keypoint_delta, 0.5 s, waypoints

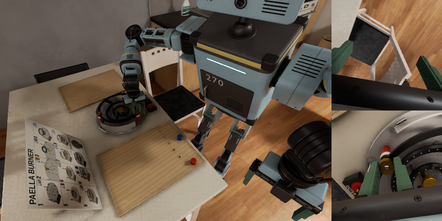R -180 720 743, 0 100 1, -94 0 -35, 24. L 253 461 167, 0 100 0, 72 0 -69, 110. Base. Camera 815, -1 70 72, 100 1 0

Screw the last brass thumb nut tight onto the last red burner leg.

R500500500511500504491500497 B500500500
